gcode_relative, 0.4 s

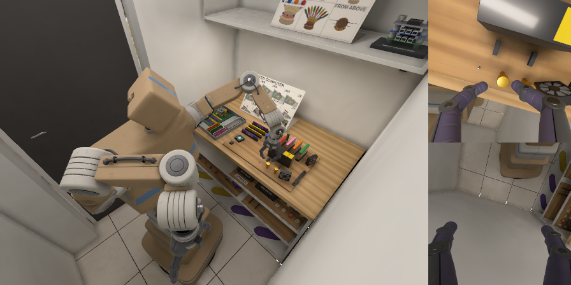R 405 -243 379, 0 0 -100, 0 100 0, 126, tips 0 -74 146, 0 74 147. L 402 432 86, -1 0 -100, 99 10 -1, 36, tips 0 26 146, 0 -26 147. Base. Camera 560 -347 953, -40 59 -70, 84 54 -3

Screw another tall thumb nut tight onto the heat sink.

T1 G91 G1 X-0.8 Y0.4 Z0.3
T2 G91 G1 X3.9 Y-3.1 Z-4.6 A-0.3 B0.2 C1.0 S35.7
